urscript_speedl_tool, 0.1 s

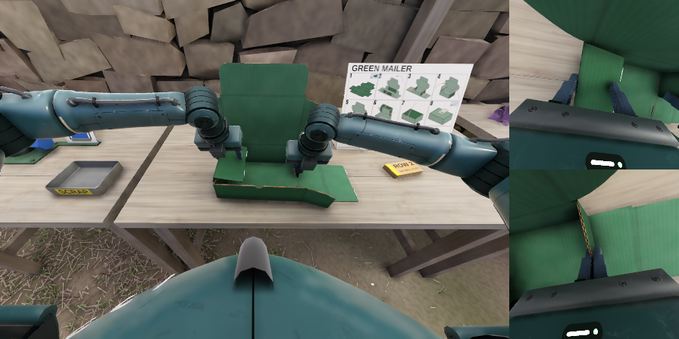R 141 382 378, 1 95 31, 100 0 -4, 2. L -80 338 394, 10 91 41, 99 -7 -8, 59. Base. Head 0 46. Camera 1207, 0 71 70, 100 0 0

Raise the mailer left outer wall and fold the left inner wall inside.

speedl(in_tool([0.000, 0.000, 0.000, 0.00, 0.00, 0.00]), a=5) # right
rq_move(255) # right
speedl(in_tool([0.000, 0.000, 0.000, 0.00, 0.00, 0.00]), a=5) # left
rq_move(158) # left
set_base([0.000, 0.000, 0.00])
set_head([0.00, 0.00])
